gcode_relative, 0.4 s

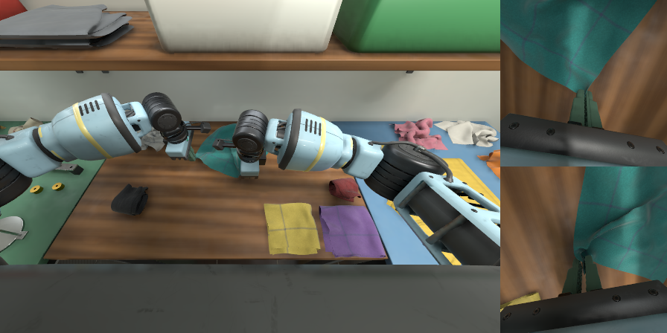R 502 5 813, 15 3 -99, 99 2 15, 8. L 565 205 815, 14 -3 -99, -99 3 -14, 1. Base. Head 0 54. Camera 197 0 1271, 58 0 -81, 0 -100 0

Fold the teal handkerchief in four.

T1 G91 G1 X3.4 Y1.3 Z26.4 A2.7 B-9.1 C-2.3 S4.6
T2 G91 G1 X-28.4 Y1.2 Z26.9 A-2.5 B-9.7 C2.8 S0.0
